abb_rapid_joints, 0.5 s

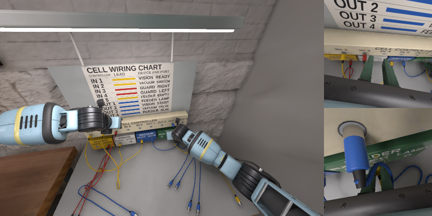R joints 54 14 -58 75 23 -66 41, 596 -73 60, 57 11 -81, 18 -98 0, 13. L joints 103 54 -103 121 48 -69 79, 503 232 256, 67 0 -74, 1 -100 1, 21. Torso joints 519. Base. Head 0 34. Camera 94 -1 642, 83 0 -56, 0 -100 0
T_ROB_R: MoveAbsJ [54.0,13.8,-58.0,74.9,22.7,-66.0,41.1], vmax, fine, tool0;
T_ROB_R: g_MoveTo 12.5;
T_ROB_L: MoveAbsJ [103.0,53.6,-102.8,121.4,47.6,-68.6,79.4], vmax, fine, tool0;
T_ROB_L: g_MoveTo 21.3;
Set_torso [519.0];
Set_base [0.0,0.0,0.0];
Set_head [0.0,34.4];

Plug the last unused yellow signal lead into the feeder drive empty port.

T_ROB_R: MoveAbsJ [53.4,14.8,-57.6,77.8,22.8,-67.7,41.7], vmax, fine, tool0;
T_ROB_R: g_MoveTo 25.5;
T_ROB_L: MoveAbsJ [102.9,53.5,-102.9,121.3,47.5,-68.5,79.4], vmax, fine, tool0;
Set_base [0.4,0.2,0.0];
